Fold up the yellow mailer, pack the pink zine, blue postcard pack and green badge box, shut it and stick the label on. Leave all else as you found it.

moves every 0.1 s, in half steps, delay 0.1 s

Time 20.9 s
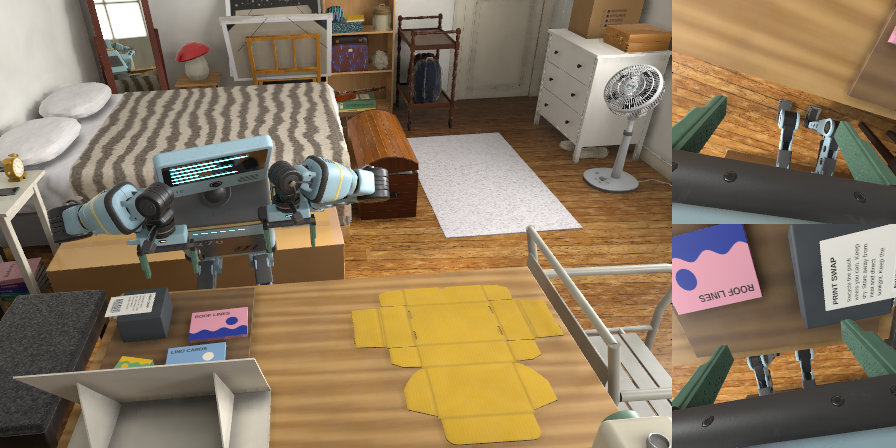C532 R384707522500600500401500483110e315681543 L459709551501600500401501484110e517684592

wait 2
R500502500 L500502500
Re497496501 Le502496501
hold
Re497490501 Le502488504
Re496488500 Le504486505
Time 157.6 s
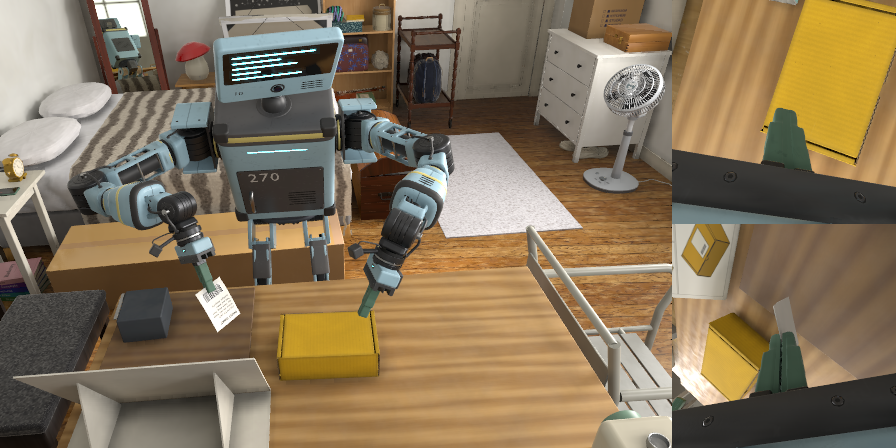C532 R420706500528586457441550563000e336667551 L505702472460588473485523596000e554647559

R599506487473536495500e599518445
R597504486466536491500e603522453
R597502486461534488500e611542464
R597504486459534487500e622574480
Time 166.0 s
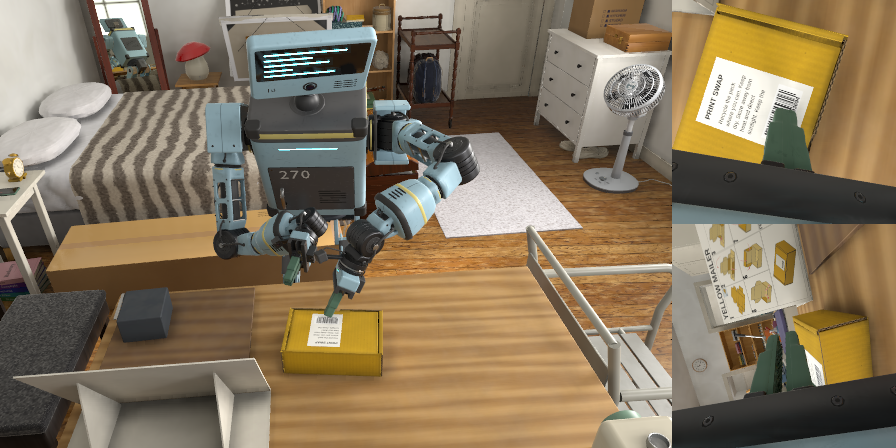C532 R459711514475520405501598521006e408733592 L485721493458587476495524597000e566646548

L499492497
L501468498
L501458498
L499476502
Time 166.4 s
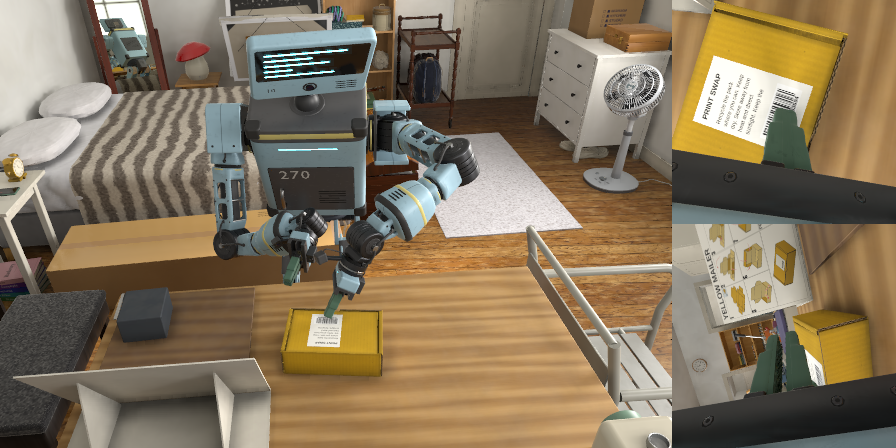C532 R459711514475520405501598521006e408733592 L485718493458587476495524597000e567644549

hold
L498500499
hold
hold
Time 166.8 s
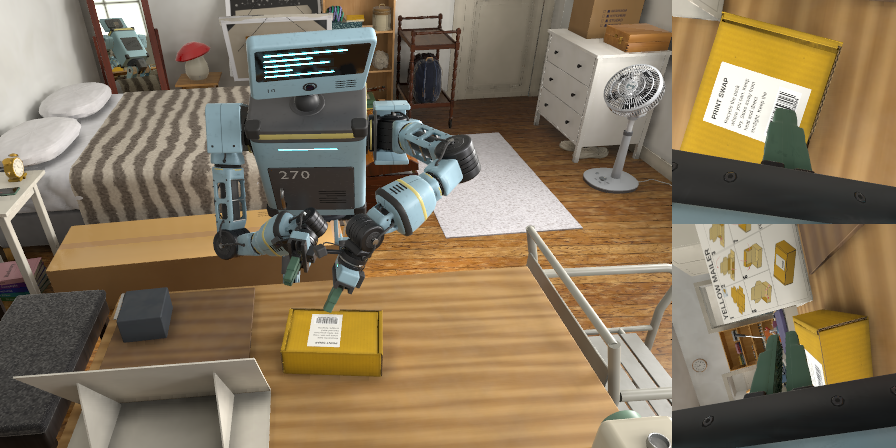C532 R459711514475520405501598521006e408733592 L485717493458588476495524597000e567644549

hold
R498500499
hold
hold
hold
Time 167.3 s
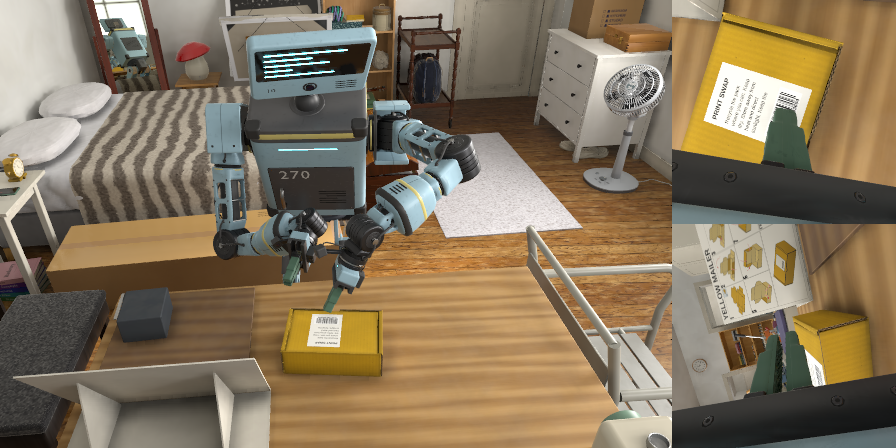C532 R459711514475520405501598521006e408733592 L485717493458588476495524597000e567644549

R499500502500500500534 L519472504500500500540e517484510
L539446509e538470523
L565442509e557474537
L585456507e567486543
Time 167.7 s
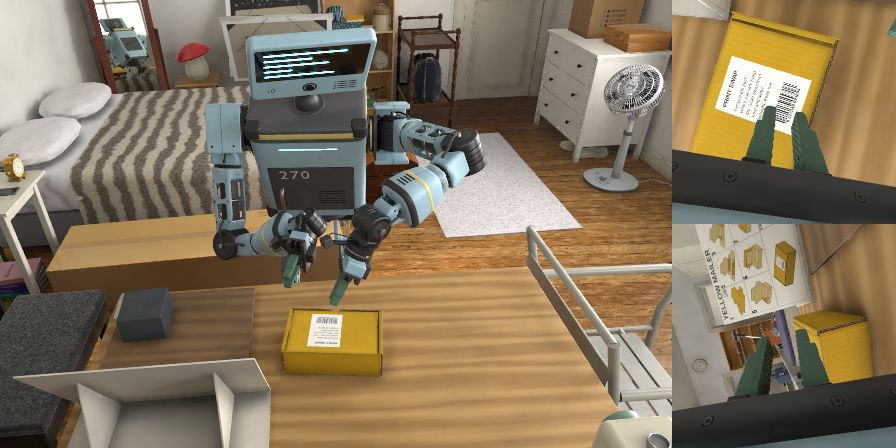C532 R458710514475520405501598521039e407733592 L492708495458587476495524597032e574640554

R501502498 L593464505e570496547
L596464504e564496548
L595464506
L588466504
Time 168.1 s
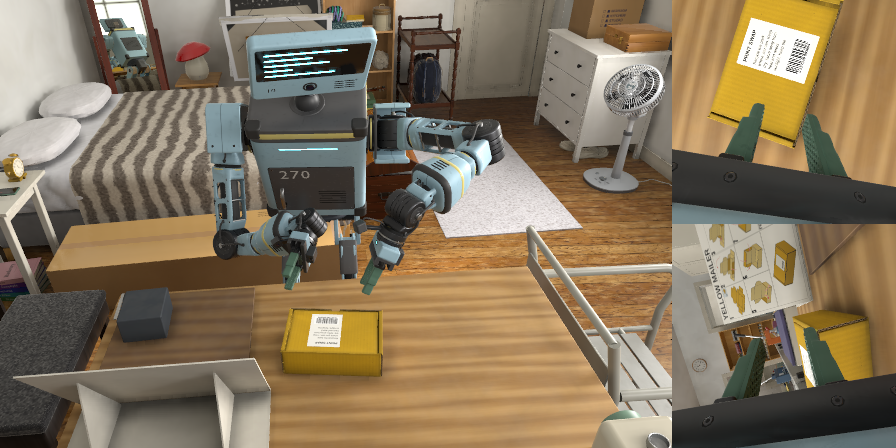C532 R458711514475520405501598521040e408733592 L510701496458587476495524597040e585639561

L555480502
L519494500
hold
hold
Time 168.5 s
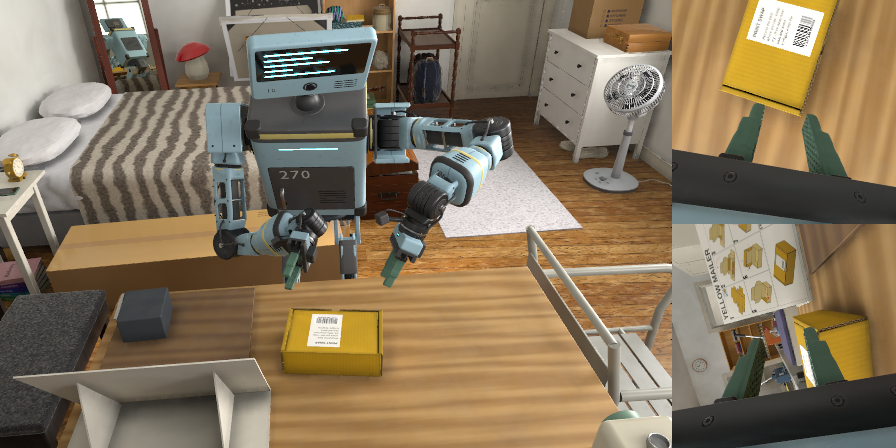C532 R458711514475520405501598521040e408733592 L520697496457587477495524597040e593640568

hold
hold
hold
hold
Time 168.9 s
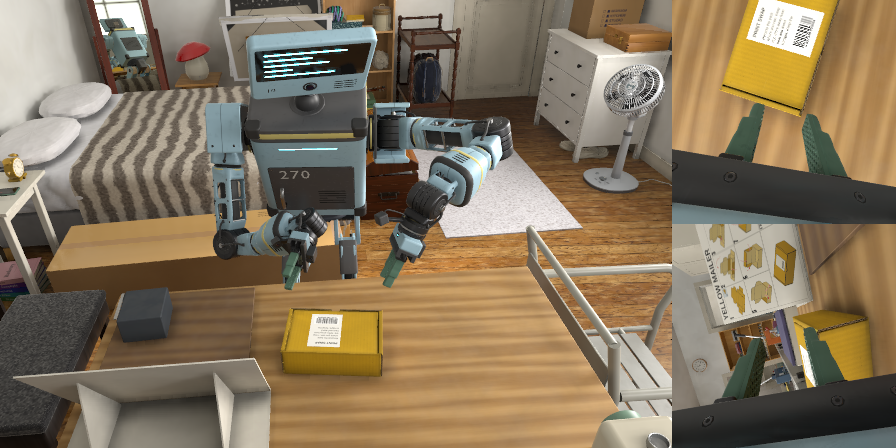C532 R459711514475520405501598521040e408733592 L520697496458588477495524597040e593640568

hold
hold
hold
hold
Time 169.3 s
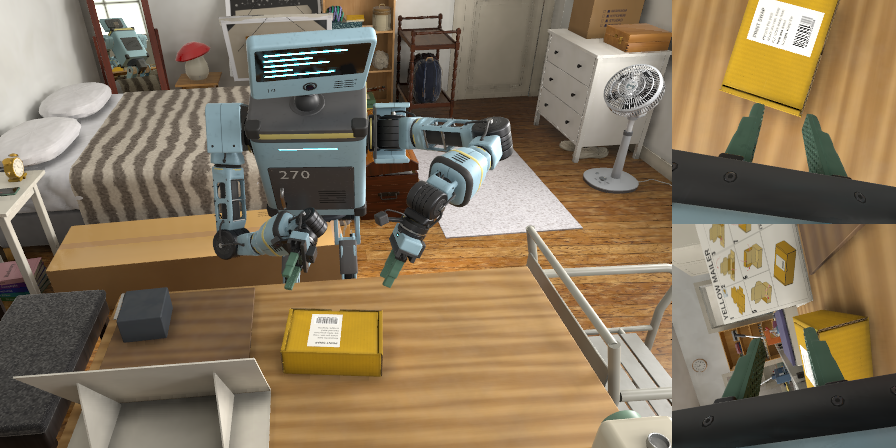C532 R458711514475520405501598521040e408733592 L520697496458588477495524597040e593640568

done
